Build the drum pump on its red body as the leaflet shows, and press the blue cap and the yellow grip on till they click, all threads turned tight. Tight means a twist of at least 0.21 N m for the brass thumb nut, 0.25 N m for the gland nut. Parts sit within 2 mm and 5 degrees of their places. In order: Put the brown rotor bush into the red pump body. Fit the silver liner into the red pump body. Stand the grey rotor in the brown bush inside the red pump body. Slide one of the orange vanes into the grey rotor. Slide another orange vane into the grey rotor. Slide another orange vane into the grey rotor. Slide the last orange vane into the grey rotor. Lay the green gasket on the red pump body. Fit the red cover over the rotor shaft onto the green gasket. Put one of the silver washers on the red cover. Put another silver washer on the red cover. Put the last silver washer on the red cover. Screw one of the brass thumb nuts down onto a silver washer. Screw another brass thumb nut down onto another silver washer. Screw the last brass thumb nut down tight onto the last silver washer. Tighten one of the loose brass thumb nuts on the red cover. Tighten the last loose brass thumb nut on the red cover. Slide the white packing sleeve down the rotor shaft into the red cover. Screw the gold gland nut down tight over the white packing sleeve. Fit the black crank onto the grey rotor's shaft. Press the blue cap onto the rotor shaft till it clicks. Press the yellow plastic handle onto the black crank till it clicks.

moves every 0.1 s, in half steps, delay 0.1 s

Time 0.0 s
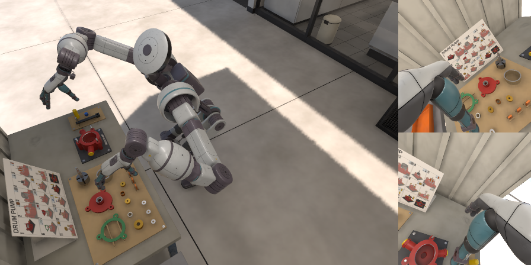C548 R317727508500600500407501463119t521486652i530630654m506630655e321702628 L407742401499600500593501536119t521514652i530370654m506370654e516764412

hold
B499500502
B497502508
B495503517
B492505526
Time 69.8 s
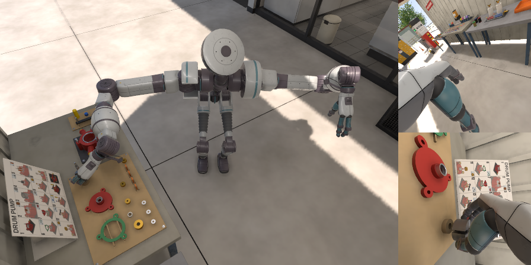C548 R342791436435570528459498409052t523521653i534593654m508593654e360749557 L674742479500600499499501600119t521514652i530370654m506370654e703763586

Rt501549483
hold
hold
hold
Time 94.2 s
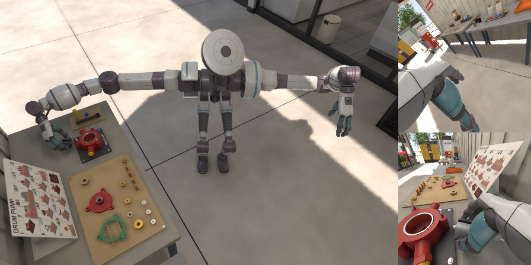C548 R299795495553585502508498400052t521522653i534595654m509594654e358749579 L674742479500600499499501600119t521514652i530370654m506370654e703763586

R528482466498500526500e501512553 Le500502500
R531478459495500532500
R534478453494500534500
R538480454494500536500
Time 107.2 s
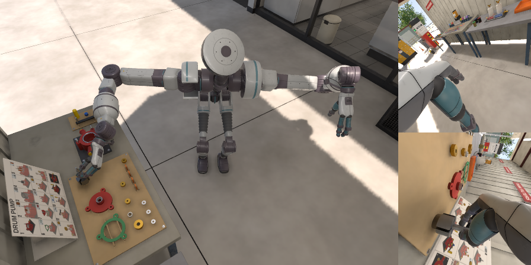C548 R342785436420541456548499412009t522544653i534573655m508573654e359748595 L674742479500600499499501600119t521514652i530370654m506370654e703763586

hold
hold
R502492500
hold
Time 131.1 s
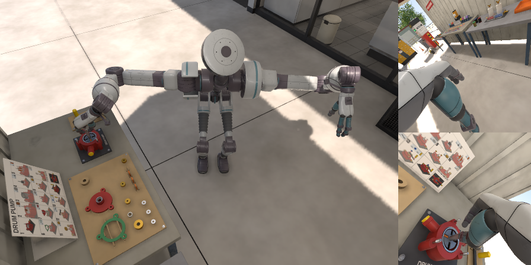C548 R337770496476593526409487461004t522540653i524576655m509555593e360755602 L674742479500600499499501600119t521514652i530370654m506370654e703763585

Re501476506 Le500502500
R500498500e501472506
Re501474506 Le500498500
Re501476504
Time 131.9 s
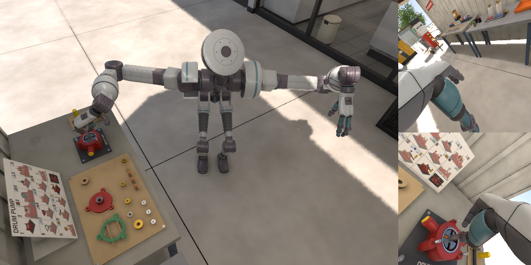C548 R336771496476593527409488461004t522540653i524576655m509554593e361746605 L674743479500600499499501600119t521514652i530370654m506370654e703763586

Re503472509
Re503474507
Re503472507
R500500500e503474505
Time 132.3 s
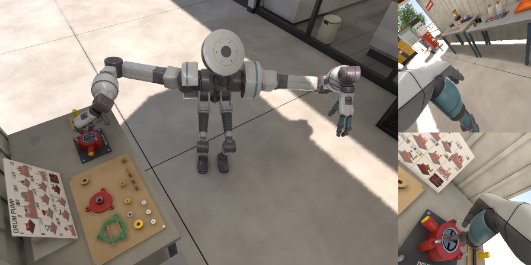C548 R336770496476593526409487461004t522540653i524576655m509554593e361740606 L674742479500600499499501600119t521514652i530370654m506370654e703763585

Re504474503
Re505468505
Re505468505
Re505468505
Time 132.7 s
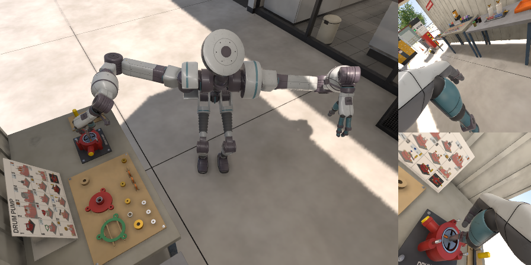C548 R336770496476593527409488461004t522540653i524576655m509554593e362734607 L674742479500600499499501600119t521514652i530370654m506370654e703763586

Re506468503
R500500500e508466503
Re508466501
Re508464501
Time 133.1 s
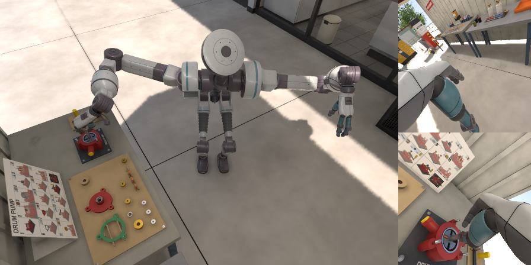C548 R336770496476593527409488461004t522540653i524576655m509554593e363727608 L674742479500600499499501600119t521514652i530370654m506370654e703763586

Re510460502
R500500500e510460500
Re512458500
R500498500e514452500
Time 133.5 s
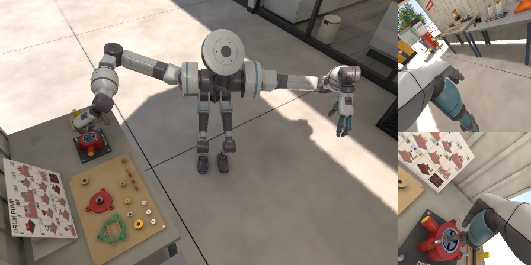C548 R336770496476593527409488461004t522540653i524576655m509554593e365719608 L674742479500600499499501600119t521514652i530370654m506370654e703763586

Re514454498
Re514456498
R500500500e515458496
Re509476497
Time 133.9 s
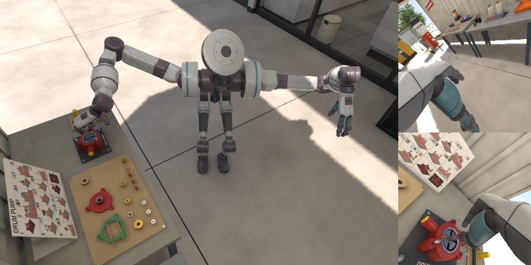C548 R336770496476593527409488461004t522540653i524576655m509554593e368709608 L674742479500600499499501600119t521514652i530370654m506370654e703763586

hold
R500500500
hold
hold
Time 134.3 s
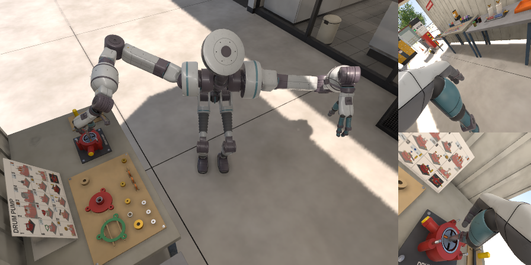C548 R336770496476593526409488461004t522540653i524576655m509554593e369706608 L674742479500600499499501600119t521514652i530370654m506370654e703763586

R521506485i500501500
R542512468
R561518449500498500500
R575522437
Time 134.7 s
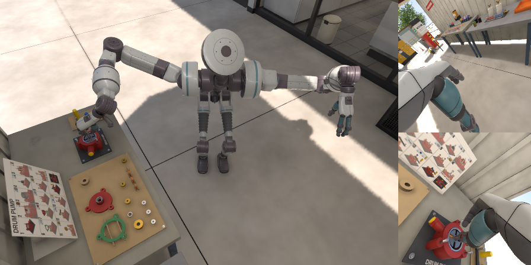C548 R343772492476594526409488461005t522540653i524576655m509554593e368708604 L674742479500600499499501600119t521514652i530370654m506370654e703763586

R584524433500498500500
R584524433500498500500
R579522436500496500500
R573520441
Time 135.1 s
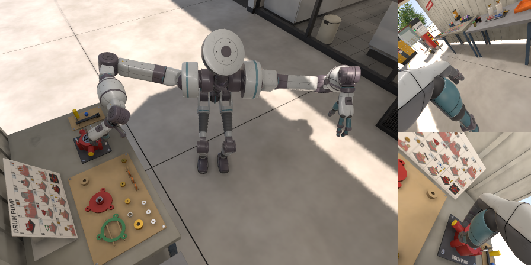C548 R361777477476594525409487460005t522540653i524576655m509554593e361722587 L674742479500600499499501600119t521514652i530370654m506370654e703763586

R554514458500498500500e490606423
R528508478e499554459
R511502492e501514484
R507500495e502502490 Le500498502
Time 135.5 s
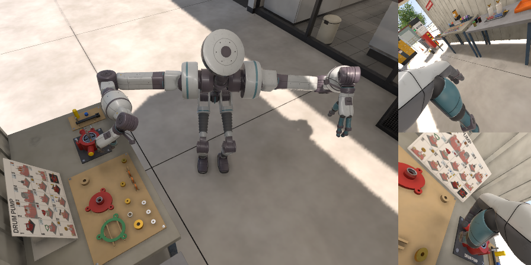C548 R370779469475594525410487458005t522540653i524576655m509554593e358742572 L674742479500600499499501600119t521514652i530370654m506370654e703763586

R507502495e502498490
R507504495e499506492
R507502495e499504492
R505502497
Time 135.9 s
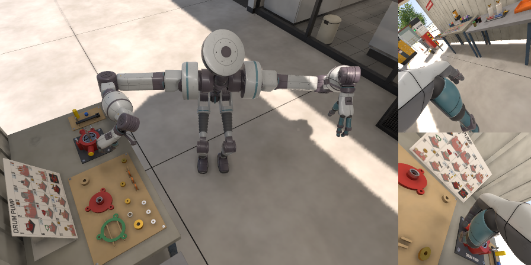C548 R371779469475594525410487459005t522540653i524576655m509554593e359742570 L674742479500600499499501600119t521514652i530370654m506370654e703763586

R505502497
R505498495
R507502493
R507502493
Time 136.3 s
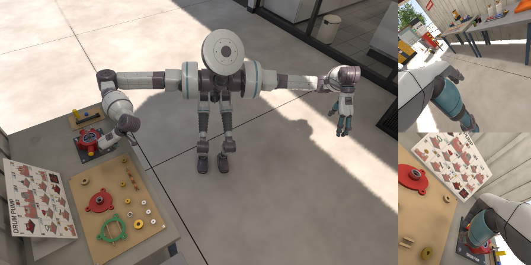C548 R372780468475594525410487459005t522540653i524576655m509554593e359739569 L674742479500600499499501600119t521514652i530370654m506370654e703763586

R507502495
R507502495
R507502495
R507500495
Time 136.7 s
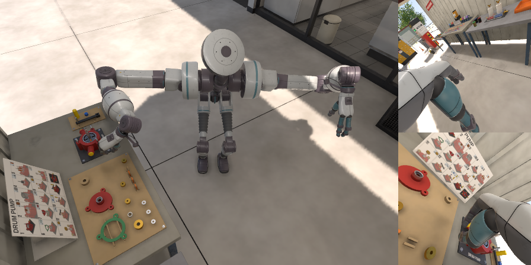C548 R374780467475594525410487459005t522540653i524576655m509554593e360733567 L674742479500600499499501600119t521514652i530370654m506370654e703763586

R507500495
R505502495
R505502495
R507502495498498500500
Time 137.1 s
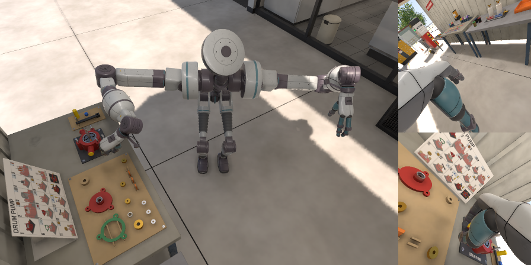C548 R375781466475594525410487459005t522540653i524576655m509554593e360729566 L674742479500600499499501600119t521514652i530370654m506370654e703763586

R507502495
R507502495
R507502495
R507500495
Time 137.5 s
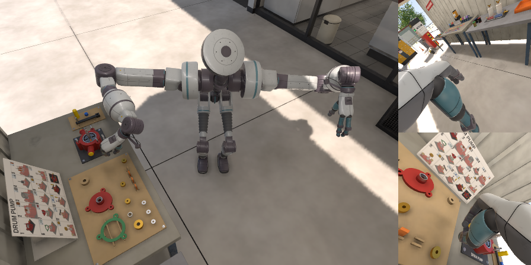C548 R377781464475594524410487458005t522540653i524576655m509554593e361727565 L674742479500600499499501600119t521514652i530370654m506370654e703763586

R505500495
R505502495
R507504495
R523506482
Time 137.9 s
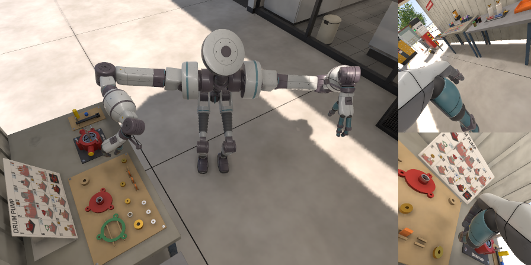C548 R378782463475594524410487458005t522540653i524576655m509554593e362724563 L674742479500600499499501600119t521514652i530370654m506370654e703763586

R551512462500498500500
R570516447
R577520440498498500500
R572520443498498498500
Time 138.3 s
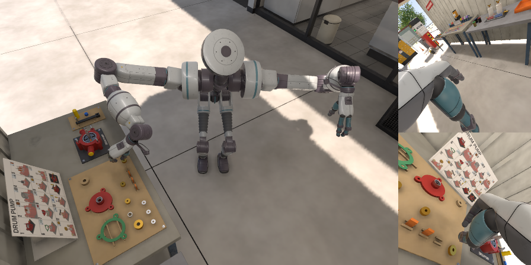C548 R389784455474594524411486457005t522540653i524576655m509554593e368709551 L674742479500600499499501600119t521514652i530370654m506370654e703763586

R553516460
R533508475498498498500
R514502490
R502500498
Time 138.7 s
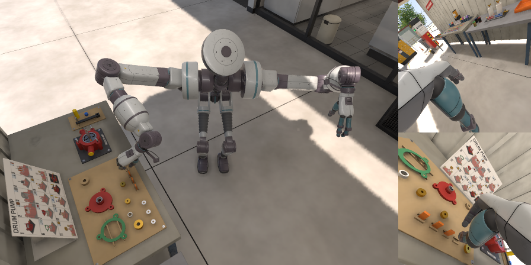C548 R400787446475594523411487456005t522540653i524576655m509554593e377701536 L674742479500600499499501600119t521514652i530370654m506370654e703763586

hold
hold
R501514494
R502528488
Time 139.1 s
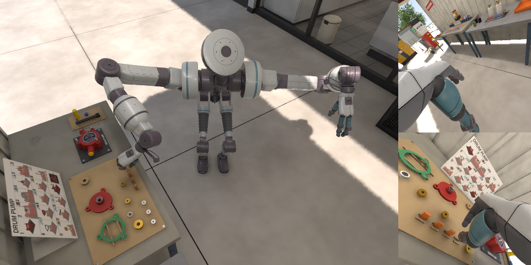C548 R400788446475594523411487456005t522540653i524576655m509554593e377701536 L674742479500600499499501600119t521514652i530370654m506370654e703763586

R502538488
R501538494500502500500
R500534498
R500526500
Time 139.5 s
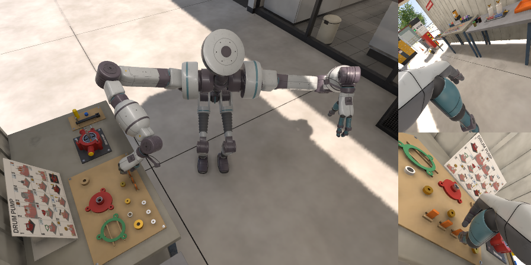C548 R400796444475594523411487457005t522540653i524576655m509554593e378702532 L674742479500600499499501600119t521514652i530370654m506370654e703763586

R500514500
hold
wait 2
Rt500502500i500497500
Rt499504500i500496500
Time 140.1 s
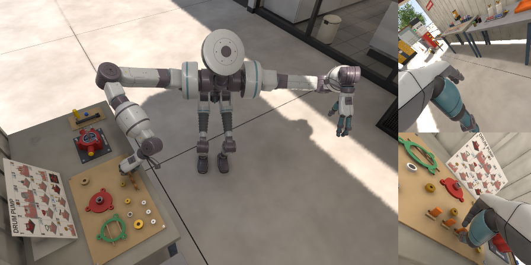C548 R400798444475594523411487457005t522540653i524576655m509554593e378703530 L674742479500600499499501600119t521514652i530370654m506370654e703763586

Ri500496500
Rt500503500i501496500
Rt500503500i500496500
Rt500503500i500496500
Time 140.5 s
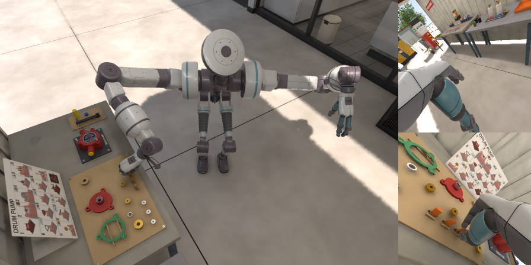C548 R400798444475594523411487457000t521544653i524572655m509554593e378703530 L674742479500600499499501600119t521514652i530370654m506370654e703763586

Rt500503500i500496500
Rt500499500i500499500
Rt501504499i501495498m500500499
Rt501510497i502490496m500499496
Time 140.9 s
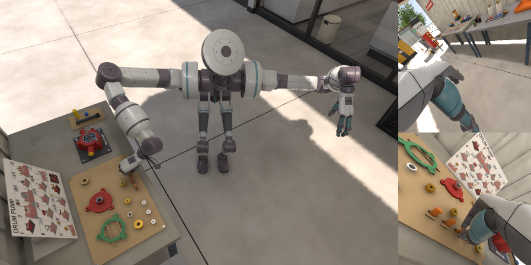C548 R400798444475594523411487457000t521545653i524569655m509554593e378703530 L674742479500600499499501600119t521514652i530370654m506370654e703763586

Rt501514495i502487495
Rm500500496
R500492500t502513496m500500496
R500476500t502512496m500500496
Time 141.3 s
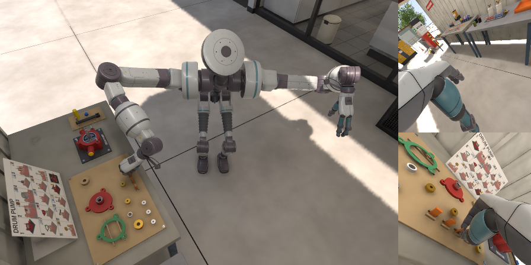C548 R400798444475594523411487457000t521547652i525568654m509554588e378703530 L674742479500600499499501600119t521514652i530370654m506370654e703763586

R497460506500496500500m500500496
R488448514500492500500m500500496
R473450526500486500500
R459460540500474500500m500500496
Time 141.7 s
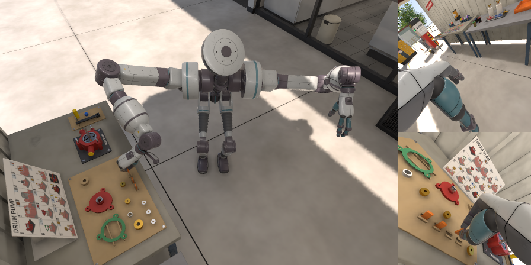C548 R398789446474594522413487453000t521547652i525568654m509554583e376701536 L674742479500600499499501600119t521514652i530370654m506370654e703763586

R454474545502470500500
R461484542500474502500
R468488535500478502500m500501498
R471488530502480502500
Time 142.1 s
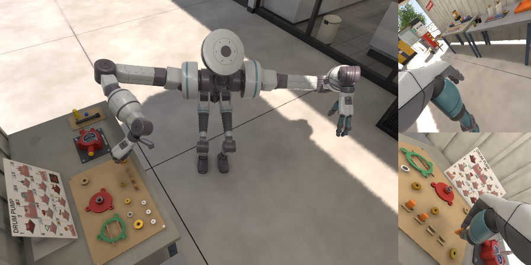C548 R389783455470594516424487436000t521547652i525568654m509554580e365715557 L674742479500600499499501600119t521514652i530370654m506370654e703763586

R473488526502482500500e469648556
R476492524500484500500
R480496521502486502500
R481494519502488502500e506626515
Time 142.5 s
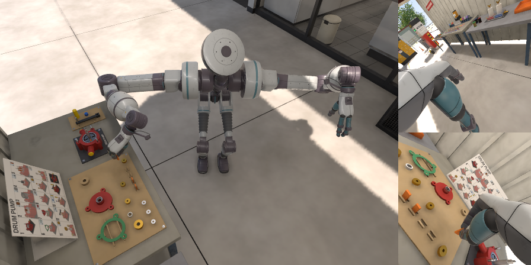C548 R384781460469594511434487426000t521547652i525568654m509555579e358748570 L674742479500600499499501600119t521514652i530370654m506370654e703763586

R480492521502488502500e509600522
R475490528502482502500e513592533
R461482540502474502500e521606546
R449480552500468502500e534620550
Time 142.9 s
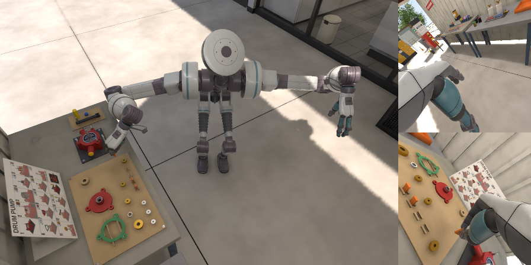C548 R379778465466594508444486418000t521547652i525568654m509555579e361773574 L674742479500600499499501600119t521514652i530370654m506370654e703763586

R442478557500464500500e538612551
R442476557502462502500
R444476558502462502500
R444478558502462502500
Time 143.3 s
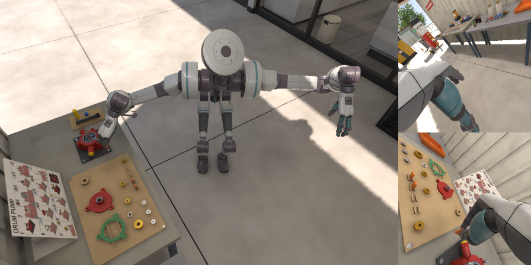C548 R366773478465594498469486406000t521547652i525568654m509555579e368797585 L674742479500600499499501600119t521514652i530370654m506370654e703763586

R442480557502464502500
R444484556502464502500
R446492554502462502500
R449502550502462502500
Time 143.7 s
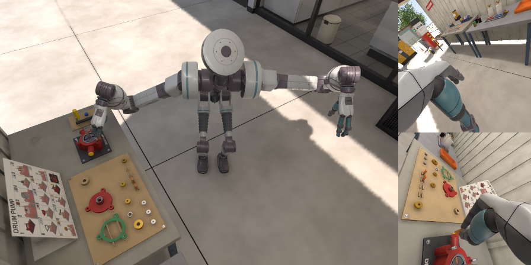C548 R354769490466593487497486401000t521547652i525568654m509555579e374808590 L674742479500600499499501600119t521514652i530370654m506370654e703763586

R450514546502462500500
R452526545502464500500
R457536541502464502500
R462542536502466502500
